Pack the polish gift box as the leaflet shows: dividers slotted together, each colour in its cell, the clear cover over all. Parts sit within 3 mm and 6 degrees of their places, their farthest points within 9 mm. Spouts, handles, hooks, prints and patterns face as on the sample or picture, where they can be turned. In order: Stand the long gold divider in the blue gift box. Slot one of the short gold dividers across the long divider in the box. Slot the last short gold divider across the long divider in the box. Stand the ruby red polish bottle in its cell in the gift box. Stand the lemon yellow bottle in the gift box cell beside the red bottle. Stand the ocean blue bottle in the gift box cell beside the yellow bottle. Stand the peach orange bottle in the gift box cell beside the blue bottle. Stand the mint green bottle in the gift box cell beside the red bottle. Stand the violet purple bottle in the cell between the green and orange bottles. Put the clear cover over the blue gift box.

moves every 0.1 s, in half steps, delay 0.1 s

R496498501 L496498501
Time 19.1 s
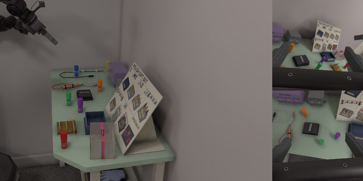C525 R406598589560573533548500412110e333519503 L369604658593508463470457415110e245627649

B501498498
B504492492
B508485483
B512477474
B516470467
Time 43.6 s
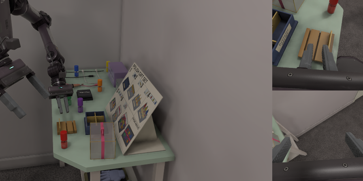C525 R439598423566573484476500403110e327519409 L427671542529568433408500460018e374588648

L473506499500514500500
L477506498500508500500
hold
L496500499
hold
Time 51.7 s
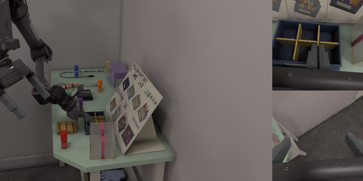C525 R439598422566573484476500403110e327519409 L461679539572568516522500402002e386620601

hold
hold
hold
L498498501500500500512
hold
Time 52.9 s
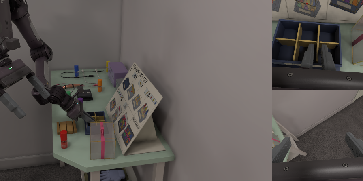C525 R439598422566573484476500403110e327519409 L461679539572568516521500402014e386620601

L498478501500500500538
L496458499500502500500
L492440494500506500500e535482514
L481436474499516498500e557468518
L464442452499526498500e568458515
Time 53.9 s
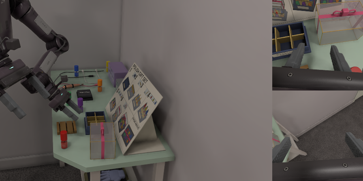C525 R439598422566573484476500403110e327519409 L447661519574566491488500401052e406608603

L442506431500530500500e487516481
L451506441500524500500
L460506453499516498500
L473504470498508501500
L485502483498504501500
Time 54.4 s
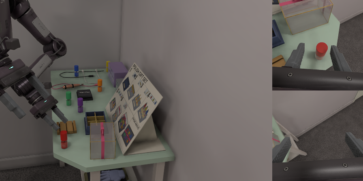C525 R439598422566573484476500403110e327519409 L434663502571565475467500406052e405611595

L490500494
hold
hold
hold
L508508498
L515518496
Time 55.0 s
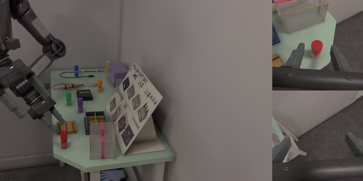C525 R439598422566573484476500403110e327519409 L433664500571566474466500406052e404612594

L520524497500498500500
L518528497
L514524498
L508518500
L504508499
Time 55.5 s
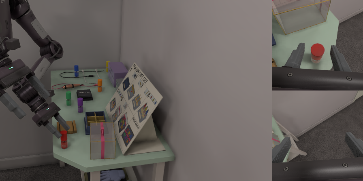C525 R439598422566573484476500403110e327519409 L437670499571566475467500406052e401614595

hold
hold
L497500503500500500472
hold
hold
hold
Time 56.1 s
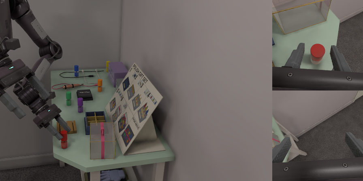C525 R439598422566573484476500403110e327519409 L438672498571566475466500406050e400614595

hold
hold
hold
hold
L499484502500500500496
L502468508
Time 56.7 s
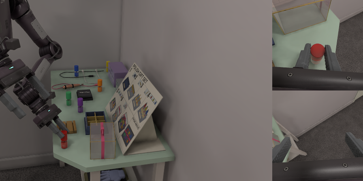C525 R439598422566573484476500403110e327519409 L438672499571566475466500406027e400614595

L514454529
L525446553
L535452578499498498500
L545464591
L546476595e459478596
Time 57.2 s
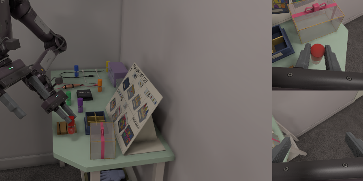C525 R439598423566573484476500403110e327519409 L447659514571565475467500406026e402607612

L546484595500498500500
L547488597
L547490597
L547496597500498500500
L546500595
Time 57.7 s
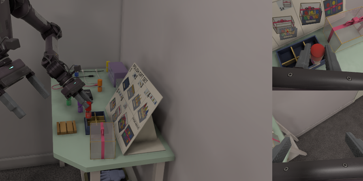C525 R439598422566573484476500403110e327519409 L459656538572565476468500405026e391600632

L538508581
L530514565
L517516541
L508514521
L502510506
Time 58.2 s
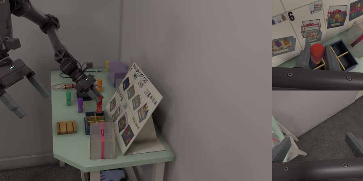C525 R439598423566573484476500403110e327519409 L468659556572566477469500405026e386591642

L498502501
hold
hold
L498508501
L498518501500498500500
L498526501
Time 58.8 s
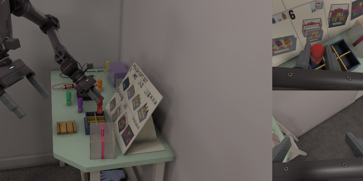C525 R439598423566573484476500403110e327519409 L468661556572566477469500405026e386592642

L498530501
L498528501
L496522501
L499516502
L499512502
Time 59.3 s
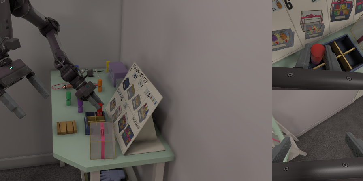C525 R439598422566573484476500403110e327519409 L468668556572566477470500405026e386595639

L498506501
hold
hold
L498500501500500500510
L498500501500500500507
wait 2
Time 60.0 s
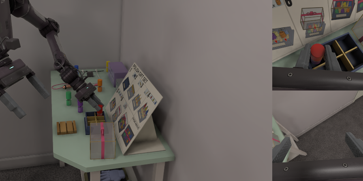C525 R439598423566573484476500403110e327519409 L468670556572566478470501405026e387596638

hold
L498500501
hold
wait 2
L499484502
L499468502500500500518
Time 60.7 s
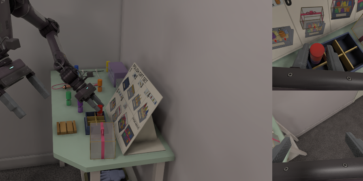C525 R439598422566573484476500403110e327519409 L468669556572566478470500405033e386595639

L499452504
L497442513
L493450545500498500500
L493468581499494498500
L490484602499490498500
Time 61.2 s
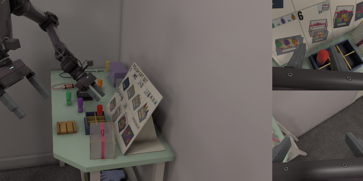C525 R439598422566573484476500403110e327519409 L468657563572566479471501404051e384588644

L492490610499488498500
L493496612499484498500
L492500610500482500500
L492498610499482498500
L490498610499480498500
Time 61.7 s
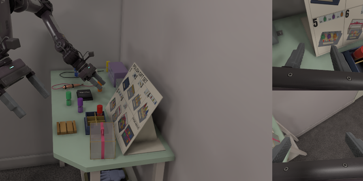C525 R439598423566573484476500403110e327519409 L466656596576564490487500401051e373569655

L490500610499480498500
L492500610499480498500
L490500610499480498500
L490500610501480498500
L490500610502482499500
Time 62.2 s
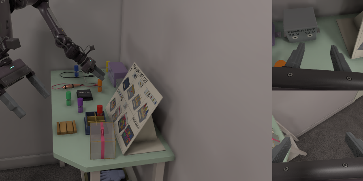C525 R439598423566573484476500403110e327519409 L464656627578563505506500400051e368557658

L490500610500482500500
L490500610499480498500
L488500609501480498500
L487500607501480498500
L488500611501480498500
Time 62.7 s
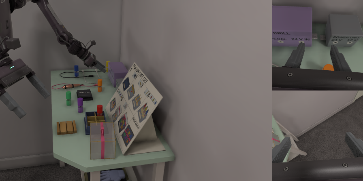C525 R439598423566573484476500403110e327519409 L462656655576562517522500403051e366552658

L490500610502480499500
L490498608500480500500
L490498608499482498500
L487500607501482498500
L487500607502480499500
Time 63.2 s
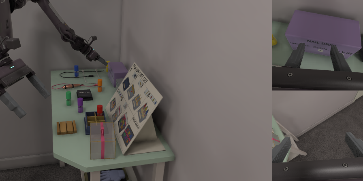C525 R439598423566573484476500403110e327519409 L460657689572561533541500409051e366552658

L487500607502480499500
L489504606501484498500
L489510600501488498500
L490514586500492500500
L493518566500496500500
